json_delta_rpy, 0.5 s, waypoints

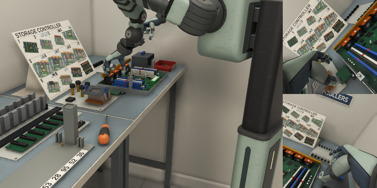R 612 -184 182, -5 50 -87, 97 21 7, 42, tips 13 2 105, 13 76 105, 5 36 62, -8 34 55. L 472 159 87, 0 -8 -100, -94 -34 3, 55, tips 13 -6 105, 20 -73 105, 6 -73 106, -8 -34 56. Base. Camera -434 1052 481, 61 -71 -36, -75 -66 2

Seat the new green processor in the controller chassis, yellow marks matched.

{"right": {"position": {"x": -0.3, "y": 0.2, "z": -0.7}, "thumb": {"thumb_x": -0.1, "thumb_y": 0.3, "thumb_z": -0.2}, "index": {"index_x": -0.1, "index_y": 0.2, "index_z": -0.1}, "middle": {"middle_x": 0.0, "middle_y": 0.0, "middle_z": 0.1}, "ring": {"ring_x": 0.0, "ring_y": 0.0, "ring_z": -0.6}}, "left": {"position": {"x": -2.8, "y": 4.8, "z": -54.4}, "rotation": {"roll": 7.6, "pitch": -0.7, "yaw": 4.1}, "thumb": {"thumb_x": -0.1, "thumb_y": -0.3, "thumb_z": -0.4}, "index": {"index_x": 0.1, "index_y": -0.4, "index_z": 0.3}, "middle": {"middle_x": -0.2, "middle_y": 0.3, "middle_z": -0.3}, "ring": {"ring_x": 0.0, "ring_y": 0.0, "ring_z": -0.4}}, "base": {"forward": -0.2, "left": -0.2, "turn_left": 0.0}}
